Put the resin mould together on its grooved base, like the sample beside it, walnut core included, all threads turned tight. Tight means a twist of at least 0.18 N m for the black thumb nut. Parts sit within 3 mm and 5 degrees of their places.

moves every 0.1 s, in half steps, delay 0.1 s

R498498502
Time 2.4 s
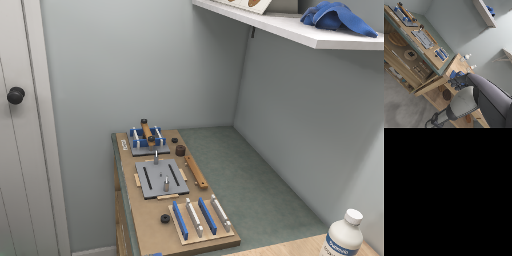C526 R395589358500600500597500525080t513490603i518589604m503590605r489590602e359534421

hold
Ri501500500r500491501
Rm501500500r500464495
Ri502500500m502500500r502447473
Rr502457456
Rr502481464
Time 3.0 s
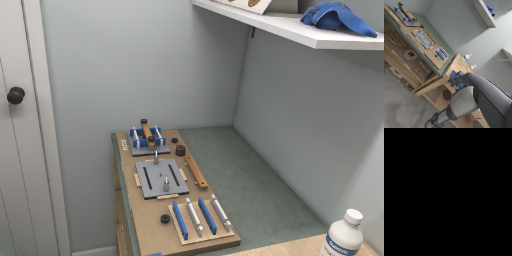C526 R395589358500600500597500525080t513490603i519589604m505590605r490543587e359534421

Rr501496481
hold
Rr500500495
B503499500
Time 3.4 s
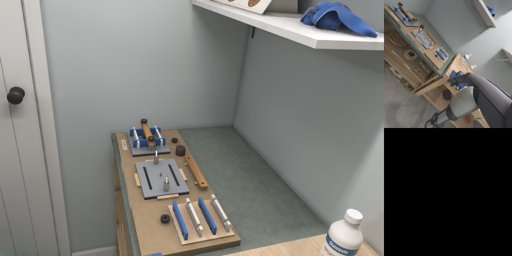C526 R395589358500600500597500525080t513489603i520589604m505590605r492533559e359534421

B512498501
B524496503
B537494505
R513502505 B547491506
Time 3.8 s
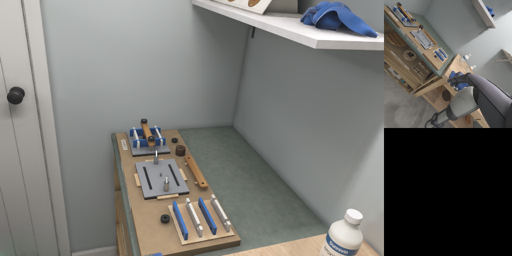C526 R401589359500600500597500525080t513489603i520589604m505590605r491533555e368534422

B555490507
B560489507
B563489508
B564489508
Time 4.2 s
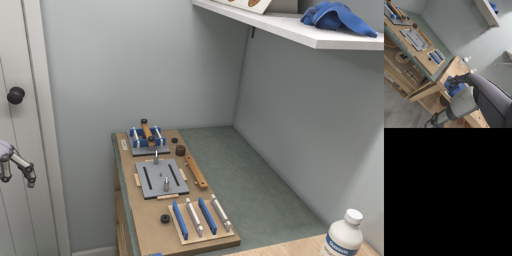C526 R428589363500600500596500527080t513489603i520589604m505590605r491533555e394534425

B563489508
B560489507
B554490507
B545492506
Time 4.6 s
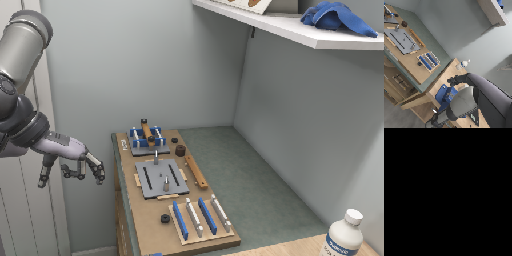C526 R458589368500600500596500530080t513489603i520589604m505590605r491533555e421534429

B535494504
B523496502
B511498501
hold
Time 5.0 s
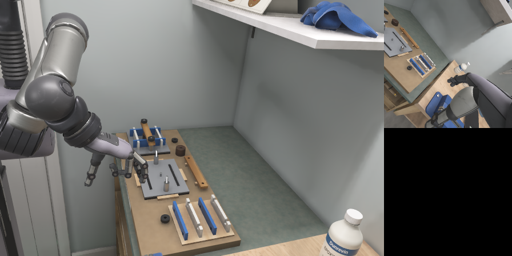C526 R472589371499600500595500531080t513489603i520589604m505590605r491533555e432534431

hold
hold
hold
hold
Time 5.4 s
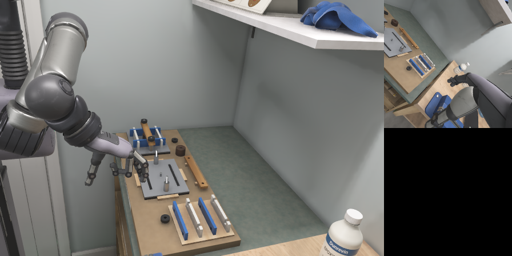C526 R471589371500600500595500531080t513489603i520589604m505590605r491533555e432534431

hold
hold
hold
R500500502
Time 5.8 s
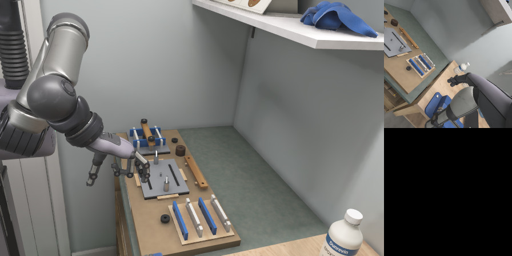C526 R472589371500600500595500531080t513489603i520589604m505590605r491533555e432534431

R506504501498498500500
R516512501496494500500
R528522501494490503500e509502487
R542534502492486503500e512502481
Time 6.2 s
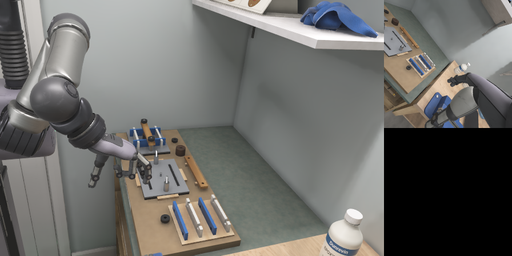C526 R474591371499600498594501533080t513489603i520589604m505590605r491533555e433535430

R557544505490482501500e514504477
R571554507488478499500e519506472
R584562514488472497500e523510468
R595568525487468495500e525512464
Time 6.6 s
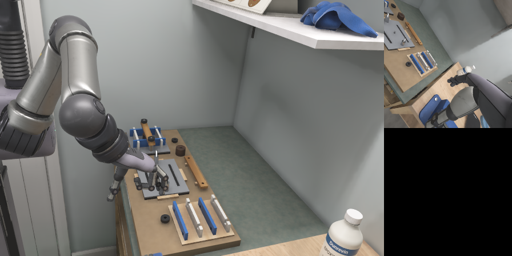C526 R485599371499600492590504544080t513489603i520589604m505590605r491533555e436536426

R606574538487466491500e526514459
R615576554487464487500e526516457
R625574571488464481500e528518455
R633568588490464477500e528520451
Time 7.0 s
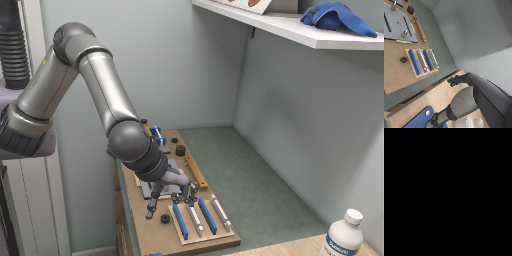C526 R504612378507599486579503561080t513489603i520589604m505590605r491533555e440538419

R636556606493464471500e527522449
R638538622495466464500e527524447
R635518636500472458500e525526447
R630496643504478453500e523528446
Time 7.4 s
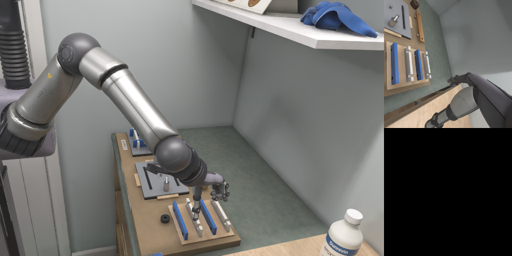C526 R528620396527595485565493575080t513489603i520589604m505590605r491533555e445542411

R620482644508488455500e523532446
R601482635511502463500e525538445
R578494623516516474500e527544445
R556506607517526486500e527548445
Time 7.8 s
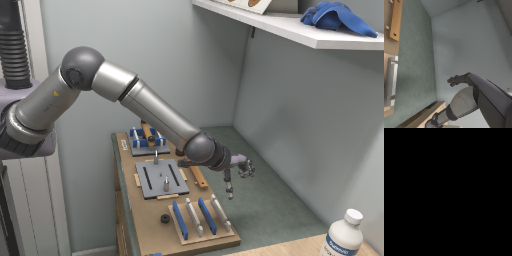C526 R547619419547588491560476576080t513489603i520589604m505590605r491533555e449548403

R534508589518534496500e527552445
R519504573517536506500e523552448
R503496558517536512500e517552448
R492488543516534519500e513550451
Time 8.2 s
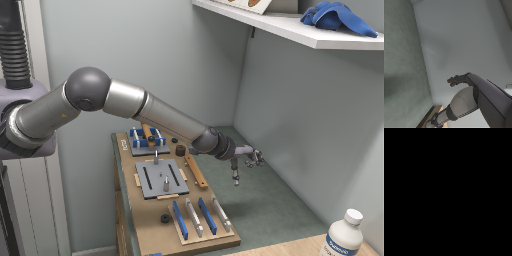C526 R552620432544589490574470560080t513489603i520589604m505590605r491533555e453556395

R483480530514530523500e510548453
R474474519515526527500e506542457
R467470509513522529500e502538460
R464466497511520531500e498538460
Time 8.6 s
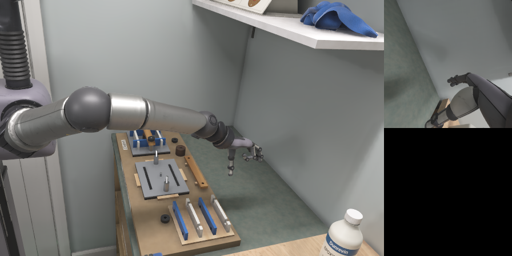C526 R548617436530595492587477544080t513489603i520589604m505590605r491533555e454564388

R462464483511516531500e496534462
R463464469511514529500e492530463
R464466461509512527500e489526465
R466470459508510525500e489520471
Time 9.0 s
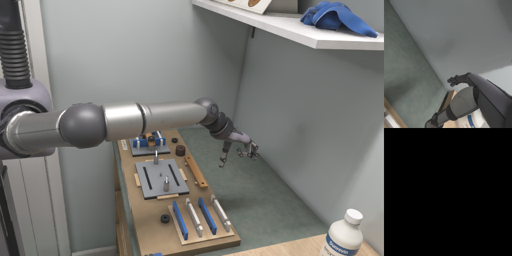C526 R542612432513599496593490535080t513489603i520589604m505590605r491533555e453569382

R470474463506508522500e492518477
R477480470506506518500e492512483
R482486480503504512500e497510488
R489490489503502508500
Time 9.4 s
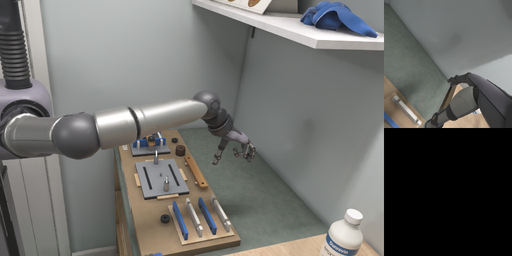C526 R537608426502600499595499531080t513489603i520589604m505590605r491533555e452571378

hold
hold
hold
hold
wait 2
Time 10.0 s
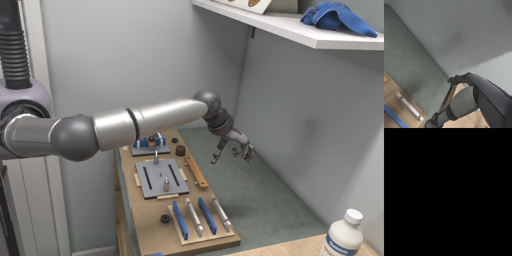C526 R536608426500600500595500531080t513489603i520589604m505590605r491533555e452572378

R496498502
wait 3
R498522502t500504501i500494501m500496500
R498552502t500512501i500485501m500488500
R496590502m500488500
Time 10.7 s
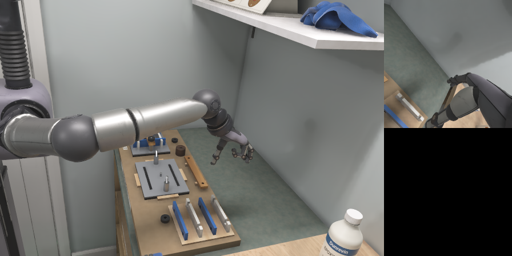C526 R536611426500600500595500531076t513494604i520581606m505585605r491533555e452572377

R496612502t500512500i500489500m500488500
R496626504t500511500i500489500m500488500
R496628504t500513500i500488500m500488500
R496616502t500513500i500489500m500488500
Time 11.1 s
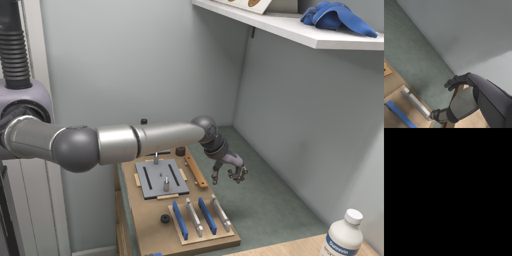C526 R536630426500600500595500531046t513509605i520566606m505569605r491533555e453578376

R496598502t500511500i500495500m500488500
R496572500t500509500i500494500m500495500
R496548502t500503500m500495500
R498526502i500499500m500499500
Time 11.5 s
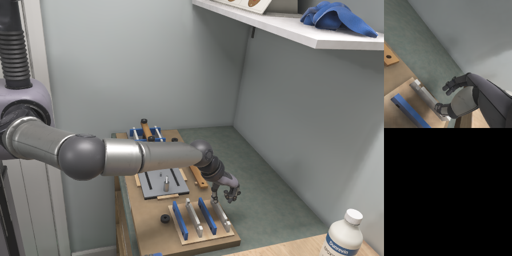C526 R536644426500600500595500531025t513520605i520558606m505559605r491533555e454582376

Rt501509498i500495499m500493498r500500499
Rt500502500i500499500m500499500r500501500
Rt500508498i499495499m500496499r500500499
Rt499497501i500501500m500502501r500500501
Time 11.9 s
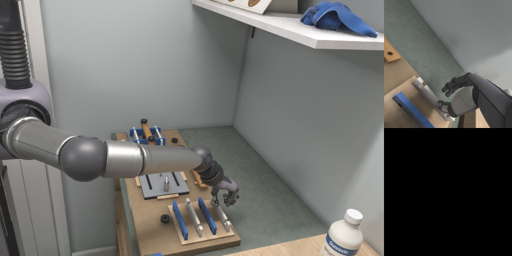C526 R536646426500600500595500531016t513526604i519554605m505555605r491534555e455582377

hold
hold
R496512500500500498500
R496526500500502498500
R496536500
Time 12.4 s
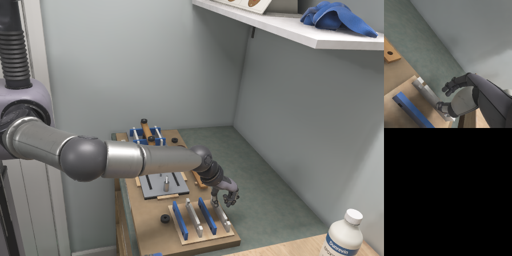C526 R536648426500600500595500531021t512522605i520556605m505557605r491534556e455583377

R498534502t500504500i500497500m500496500
R498528502t501505499i500499500m500498499r500500499
R498520500t501510497i500496499m500496498r500500498
R498512500t500502500i500499500m500499500r501500500
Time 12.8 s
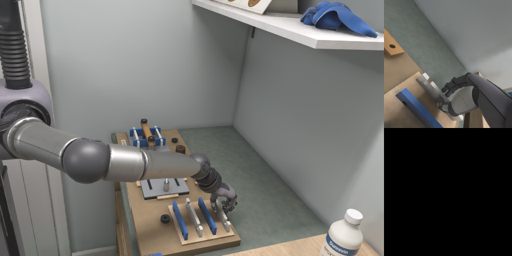C526 R536653426501600500595499530014t513527604i520554605m505554604r491534555e456584377

Rt500506499i500497500m500497500r500500499
Rt501510497i499495499m500495499r500500498
Rt500502501i500496501m500496501r500500501
Rt500495502i500497501m500501501
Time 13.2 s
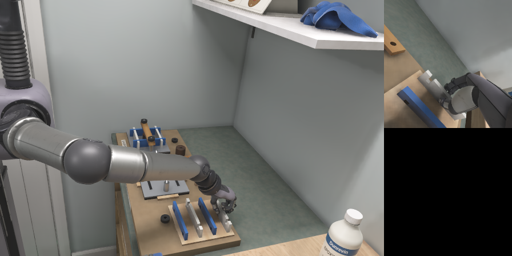C526 R536654426501600500595499530005t513533603i520551605m505551605r492534554e456584378

Rt500500499i500500499m500499500r500500501
Rt501509497i499497498m500496498r500500498
Rt502518494i499492497m500490496
Rt501515495r500500497
